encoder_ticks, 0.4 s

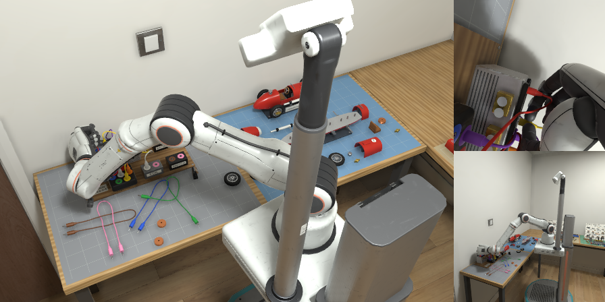R joints -45 60 79 104 -74 -95, 733 300 104, 45 -81 -38, 88 47 4, 0, tips 24 53 155, 28 78 158, 9 63 96, -14 59 85, -30 57 77. Torso joints 579. Base. Camera -463 567 1269, 58 -36 -73, -54 -84 -1
1540,2735,2952,3227,1205,964,0,24,53,155,28,78,158,9,63,96,-14,59,85,-30,57,77,579,0,0,2048

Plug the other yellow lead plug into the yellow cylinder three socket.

1540,2737,2954,3227,1204,966,0,26,70,146,30,61,148,9,63,95,-14,60,84,-30,57,76,579,0,0,2048
